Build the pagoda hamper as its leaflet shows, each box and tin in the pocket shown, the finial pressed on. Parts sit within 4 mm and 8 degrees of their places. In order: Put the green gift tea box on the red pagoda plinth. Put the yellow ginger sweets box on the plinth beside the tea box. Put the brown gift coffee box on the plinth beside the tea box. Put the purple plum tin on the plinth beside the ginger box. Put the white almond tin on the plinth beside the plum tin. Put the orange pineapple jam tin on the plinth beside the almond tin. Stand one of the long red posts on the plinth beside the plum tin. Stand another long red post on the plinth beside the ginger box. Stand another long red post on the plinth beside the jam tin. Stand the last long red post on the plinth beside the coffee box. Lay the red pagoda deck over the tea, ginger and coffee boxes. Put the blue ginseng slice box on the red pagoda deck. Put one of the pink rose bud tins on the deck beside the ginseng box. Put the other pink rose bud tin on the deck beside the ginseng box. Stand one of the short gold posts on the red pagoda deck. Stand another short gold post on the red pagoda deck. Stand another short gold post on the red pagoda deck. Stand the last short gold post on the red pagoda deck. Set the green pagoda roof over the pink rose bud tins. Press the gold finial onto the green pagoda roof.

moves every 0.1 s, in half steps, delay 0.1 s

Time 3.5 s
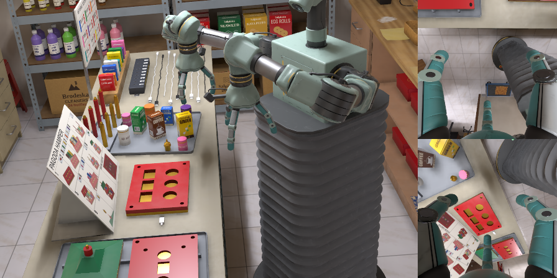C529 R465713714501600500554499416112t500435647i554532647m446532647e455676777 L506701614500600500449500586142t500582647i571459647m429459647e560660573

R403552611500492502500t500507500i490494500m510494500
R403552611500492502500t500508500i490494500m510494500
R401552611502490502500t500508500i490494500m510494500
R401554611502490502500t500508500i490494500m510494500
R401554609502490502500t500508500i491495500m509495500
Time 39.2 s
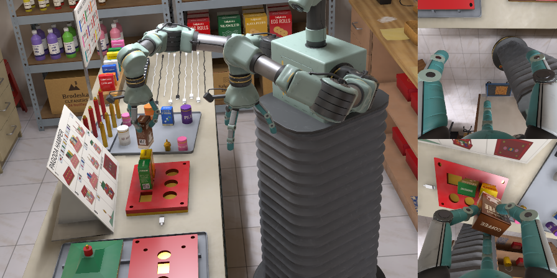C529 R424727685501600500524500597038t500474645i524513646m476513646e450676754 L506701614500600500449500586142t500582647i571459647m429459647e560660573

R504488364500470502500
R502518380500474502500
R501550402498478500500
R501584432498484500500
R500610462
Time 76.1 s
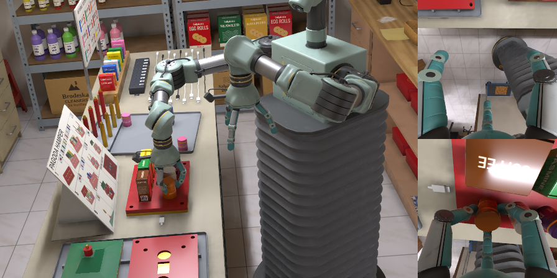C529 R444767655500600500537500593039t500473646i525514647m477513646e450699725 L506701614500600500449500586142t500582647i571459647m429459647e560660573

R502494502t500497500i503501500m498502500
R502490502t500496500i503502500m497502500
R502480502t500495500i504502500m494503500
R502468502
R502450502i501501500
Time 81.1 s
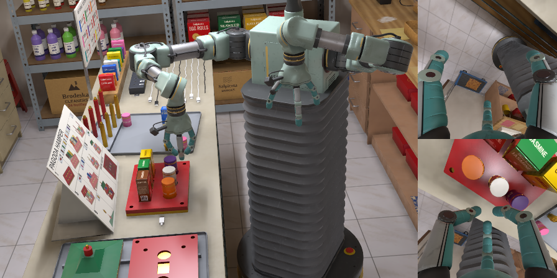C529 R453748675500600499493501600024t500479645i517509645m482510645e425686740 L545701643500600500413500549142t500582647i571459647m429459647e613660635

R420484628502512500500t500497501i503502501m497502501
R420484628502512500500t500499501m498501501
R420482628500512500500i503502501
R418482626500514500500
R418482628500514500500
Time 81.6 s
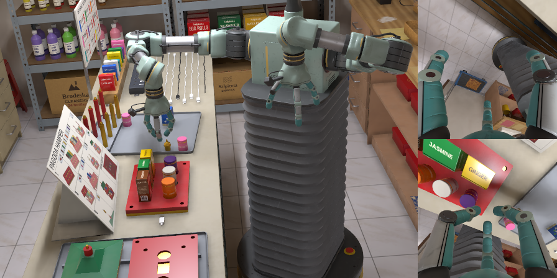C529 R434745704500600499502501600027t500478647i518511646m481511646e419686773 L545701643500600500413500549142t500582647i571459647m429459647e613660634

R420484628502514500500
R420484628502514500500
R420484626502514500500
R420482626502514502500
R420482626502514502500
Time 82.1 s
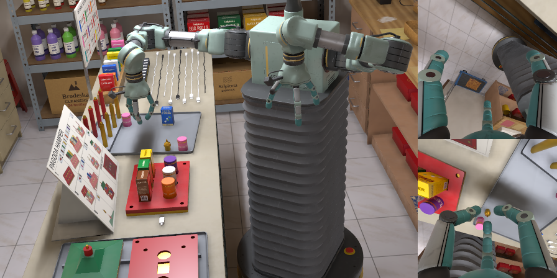C529 R415741733501600499513501599028t500478647i519511646m481511646e424690803 L545701643500600500413500549142t500582647i571459647m429459647e613660634

R420482626502514502500
R420482628500514500500
R420482628500514502500
R420484628502514502500
R420484626502512502500e519508527
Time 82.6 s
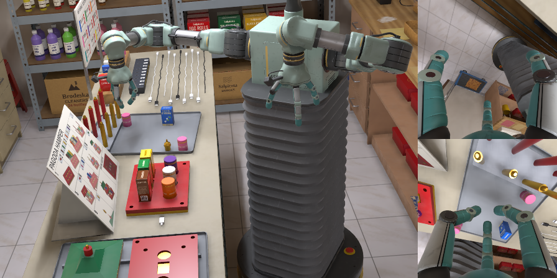C529 R396738762500600499524501597028t500478647i519511646m481511646e432695821 L545701643500600500413500549142t500582647i571459647m429459647e613660634

R420484626502510500500
R420482626500510502500
R420482626502510502500e500476502 Le496498500
R424482622502508502500e493470488
R433488603502506502500e485474479
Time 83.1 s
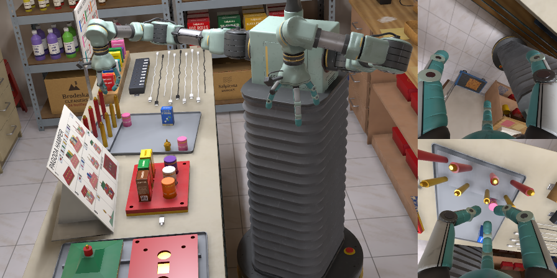C529 R378735791500600499533501594028t500478647i519511646m481511646e436694826 L545701643500600500413500549142t500582647i571459647m429459647e613660635

R446494581502504502500
R466512552
R483524527502502502500
R494522510
hold
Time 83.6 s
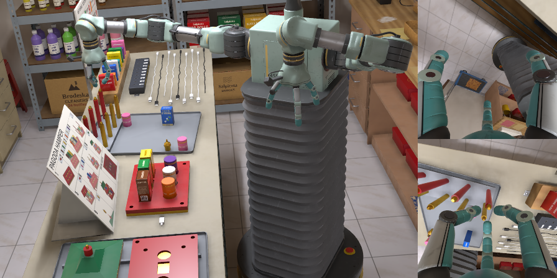C529 R366736808501600500536500593028t500478647i519511646m481511646e434691823 L545701643500600500413500549142t500582647i571459647m429459647e613660634

hold
hold
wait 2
R504496500
R506496498
hold
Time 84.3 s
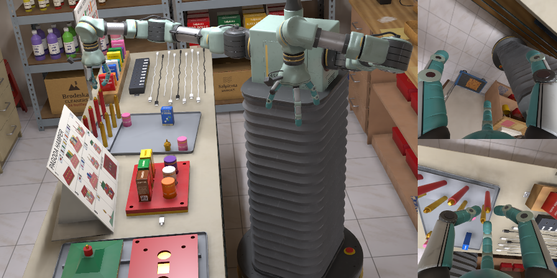C529 R366738808500600500537500593028t500478647i519511646m481511646e434691823 L545701643500600500413500549142t500582647i571459647m429459647e613660634

hold
hold
R508514502
R510532504
R510552504
R506558502
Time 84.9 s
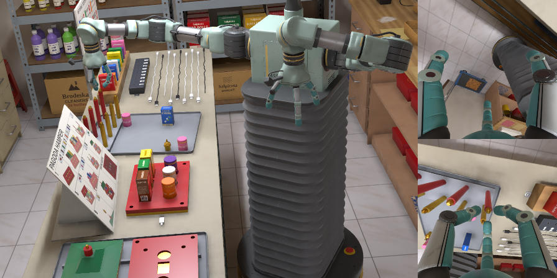C529 R367741808500600500537500593028t500478647i519511646m481511646e435692825 L545701643500600500413500549142t500582647i571459647m429459647e613660634

R504556502
R504544502
R504524502
hold
hold
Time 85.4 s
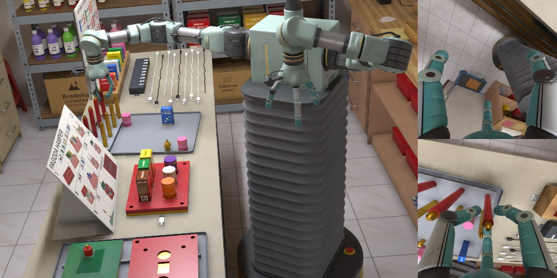C529 R367752808500600500537500593028t500478647i519511646m481511646e436694826 L545701643500600500413500549142t500582647i571459647m429459647e613660634

hold
R502496500t500505500i496498500m504498500
hold
Rt500505500i496498500m504498500
Rt500505500i496497500m504498500
Rt500505500i496497500m504498500
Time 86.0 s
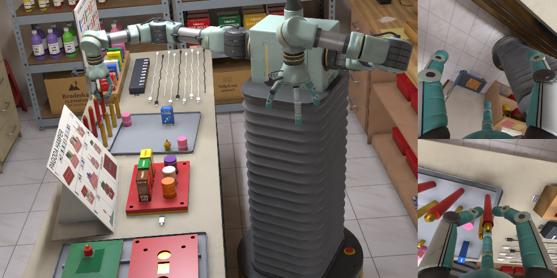C529 R367752808500600500537500593020t500483647i516509646m484509646e436694826 L545701643500600500413500549142t500582647i571459647m429459647e613660634

Rt500505500i496497500m504498500
Rt500503498i496498498m503498498
Rt500508495i489494493m510494494
Rt500513492i483490488m517490489
Rt500515492i482489488m518489489
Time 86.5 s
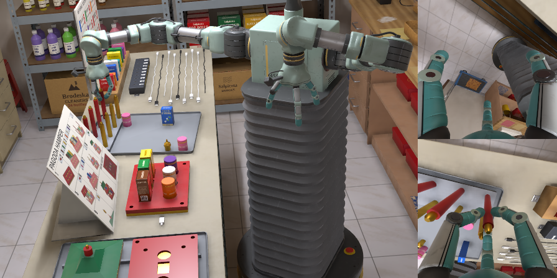C529 R367752808500600500537500593014t500486646i513508647m487508646e436694826 L545701643500600500413500549142t500582647i571459647m429459647e613660634

R504486500
R504468500t500514493
R510446496
R518428489
R539428470
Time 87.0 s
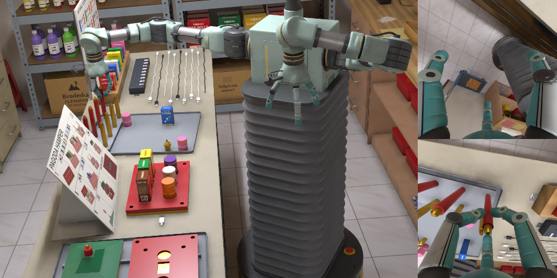C529 R367748808500600500537500593012t500487646i513507646m487507646e436693826 L545701643500600500413500549142t500582647i571459647m429459647e613660634

R568444447e517502525
R595466426
R612480411
R620486402
R623490398e508514510 Le496498500
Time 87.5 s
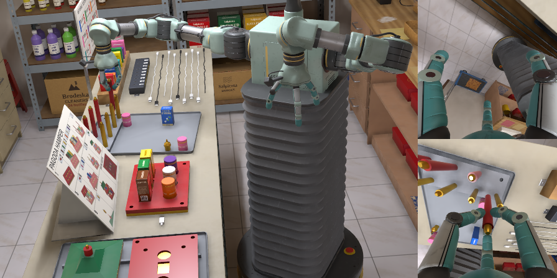C529 R382737796499600500537500593012t500487646i513507646m487507646e441693833 L545701643500600500413500549142t500582647i571459647m429459647e613660635

R623492394e496516494
R621490392e483514479
R617490388e468504459
R611488385e457500444
R607490379
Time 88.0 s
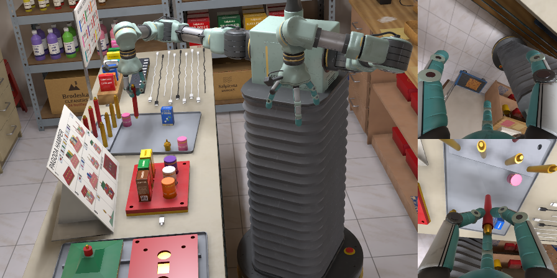C529 R409736772499600500537500593012t500487646i513507646m487507646e440695832 L545700643500600500413500549142t500582647i571459647m429459647e613660635

R602488375
R598488371
R594488370
R590488366
R586490364e451462344
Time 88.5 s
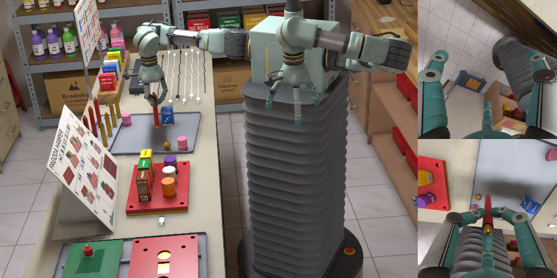C529 R431734744499600501537500593012t500487646i513507646m487507646e427691812 L545701643500600500413500549142t500582647i571459647m429459647e613660635

R582490362
R580488362
R574490374
R565494393
R547510426
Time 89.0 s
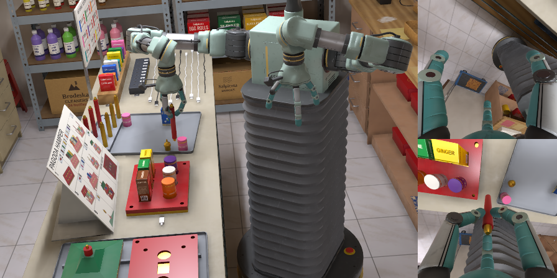C529 R449732713500600501537500593012t500487646i513507646m487507646e419684775 L545701643500600500413500549142t500582647i571459647m429459647e613660635

R528530457
R513542483
R506536498i483490490m518491489
R502522500
hold
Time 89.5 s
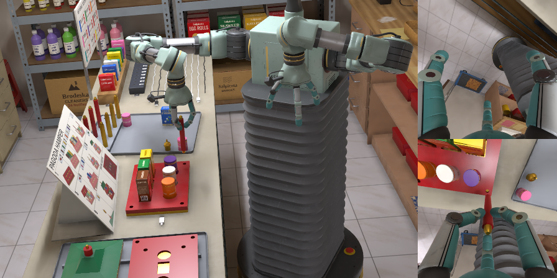C529 R455738702500600500537500593012t500487646i513507646m487507646e420687762 L545701643500600500413500549142t500582647i571459647m429459647e613660635

hold
hold
hold
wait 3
R502498504
hold
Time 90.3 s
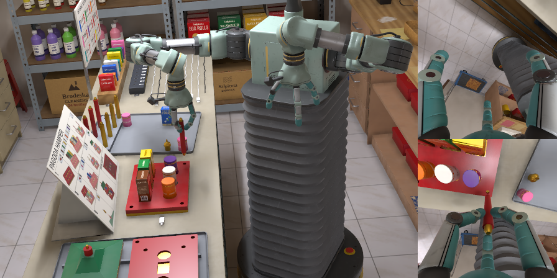C529 R455740702500600500537500593012t500487646i513507646m488508646e420687762 L545701643500600500413500549142t500582647i571459647m429459647e613660635

hold
hold
R500512502
R498528500
R498540502
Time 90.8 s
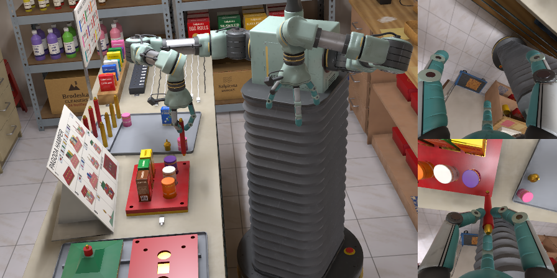C529 R455741702500600500537500593012t500487646i513507646m488508646e420688763 L545701643500600500413500549142t500582647i571459647m429459647e613660635

R498540500
R500534502
R502526502
R502520502
R502518502
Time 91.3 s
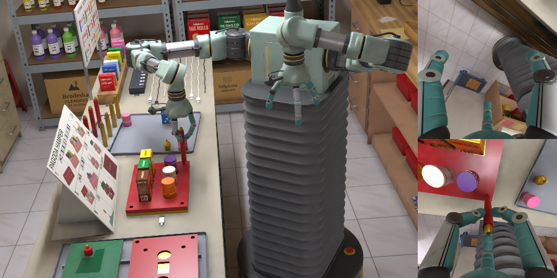C529 R454749702500600500537500593012t500487646i513507646m488508646e419692763 L545701643500600500413500549142t500582647i571459647m429459647e613660635

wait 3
Rt500510495i486492492m513492492
Rt500503499i495497498m505497498
Rt500499500i501500500m499500500
Rt500498500i502501500m498501500
Rt500497500i503502500m497502500
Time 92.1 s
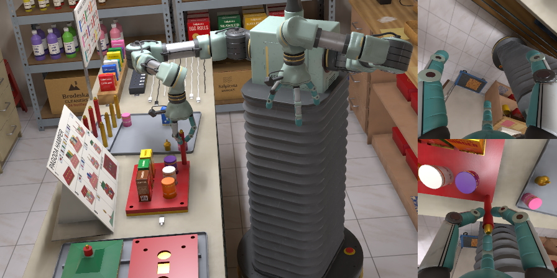C529 R454751702500600500537500593015t500486646i514508646m486508646e419694763 L545701643500600500413500549142t500582647i571459647m429459647e613660635

Rt500496500i503502500m497502500
Rt500494500i504503500m496502500
Ri502502500
hold
Ri501500500
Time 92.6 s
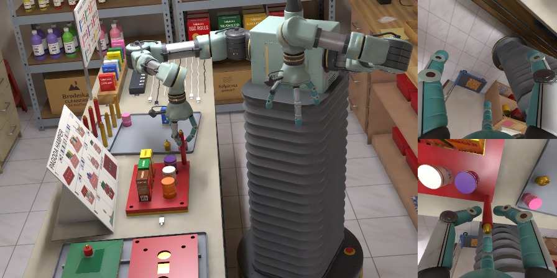C529 R454752702500600500537500593026t500479646i518511646m482511646e419694763 L545701643500600500413500549142t500582647i571459647m429459647e613660635

R502494500
R502476500
R502450502
R496416506
R489392515500502500500
R471386531500504500500
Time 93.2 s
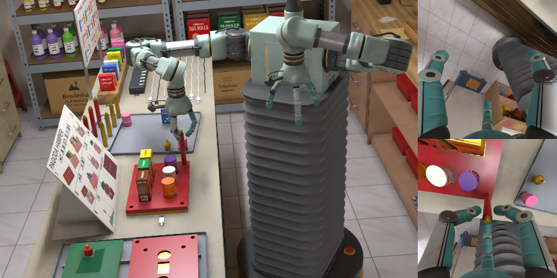C529 R454744703500600500537500593027t500479646i519511646m481511646e419690764 L545701643500600500413500549142t500582647i571459647m429459647e613660635

R454396548500508500500
R431422571500510500500
R414448588502514500500
R401476601502516500500
R397494605502518500500
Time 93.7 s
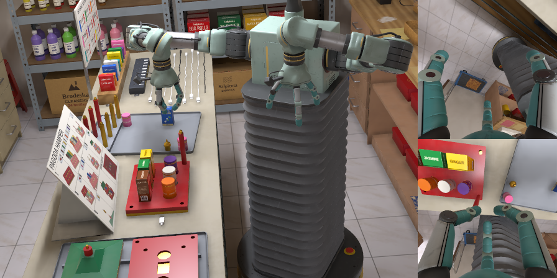C529 R442724714500600499542501591027t500479646i519511646m481511646e420681779 L546701643500600500413500549142t500582647i571459647m429459647e613660635

R395504605500518500500
R395504605500520502500
R395504605500520502500
R395504605502522502500
R395506605502522502500
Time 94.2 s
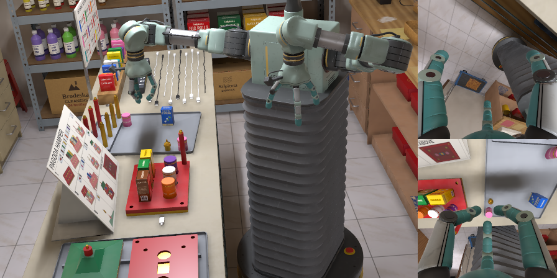C529 R418724738501600499555500583027t500479646i519511646m481511646e425687805 L545700643500600500413500549142t500582647i571459647m429459647e613660635

R395504605502522502500
R395504605502522502500
R395504605502520502500
R393504605502520502500
R393504605502518504500
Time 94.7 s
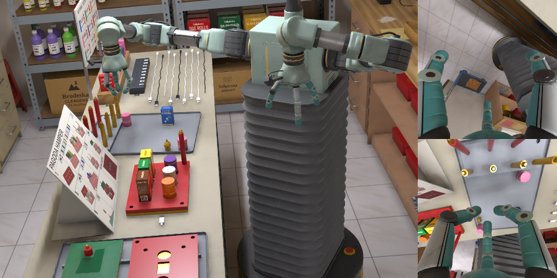C529 R393726762501600499569500573027t500479646i519511646m481511646e430693816 L545701643500600500413500549142t500582647i571459647m429459647e613660635

R395502603502516504500
R400506597502514504500
R418520580502512502500
R439538561
R464548536502504502500
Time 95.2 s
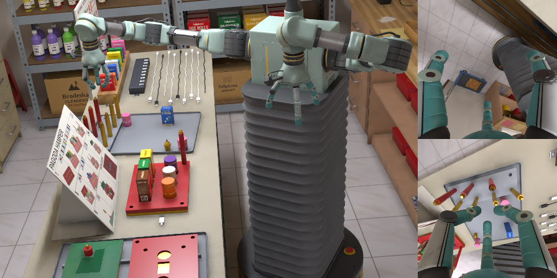C529 R370729784501600499577500563027t500479646i519511646m481511646e429692816 L545701643500600500413500549142t500582647i571459647m429459647e613660635

R483546517
R496528502
hold
hold
hold
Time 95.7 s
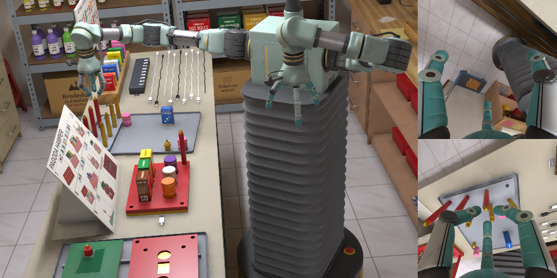C529 R365738789501600500578499562027t500479646i519511646m481511646e429692815 L545701643500600500413500549142t500582647i571459647m429459647e613660635

hold
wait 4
R504520498
R504542498498500502500
R504560498
R504560500
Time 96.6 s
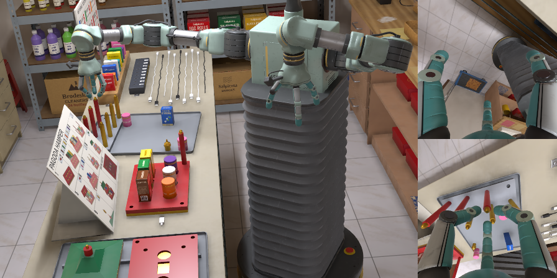C529 R365741789500600500578500562027t500479646i519511646m481511646e429693816 L545701643500600500413500549142t500582647i571459647m429459647e613660635

R504550500
R504536500
R502518500
R502506502500500500500
hold
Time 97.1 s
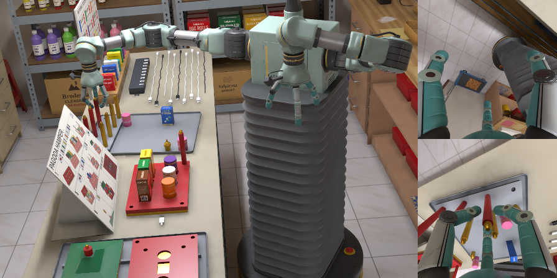C529 R365752788500600500578500562027t500479646i519511646m481511646e430694817 L545701643500600500413500549142t500582647i571459647m429459647e613660635

hold
hold
Rt500504500i496498500m503498500
hold
Rt500504500i496498500
R504496500t500504500i496498500m503498500
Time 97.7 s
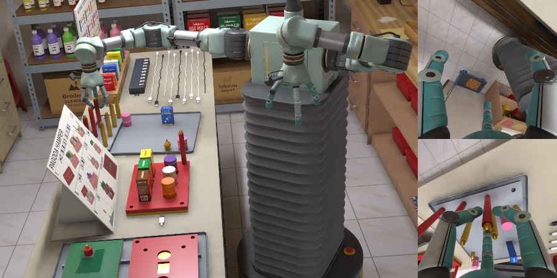C529 R365752789500600500578500562021t500482646i516509646m484509646e430694817 L545701643500600500413500549142t500582647i571459647m429459647e613660635

Rt500504500i496498500m503498500
Rt500504500i496498500m503498501
Rt500501500i499499500m500500501
Rt500505497i492495496m507496496
Rt500511494i485491491m514492491
Rt500514492i481489488m518490488
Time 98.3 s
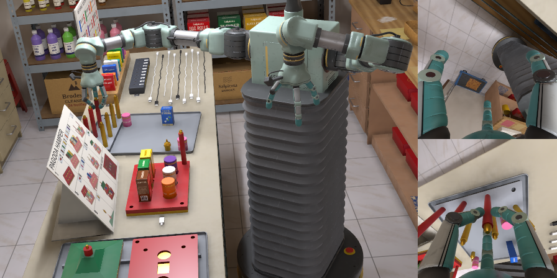C529 R365752788500600500578500562015t500485647i513508647m486508647e430694817 L545701643500600500413500549142t500582647i571459647m429459647e613660635

R504486502
R504466500
R504438500
R508408498
R520388489
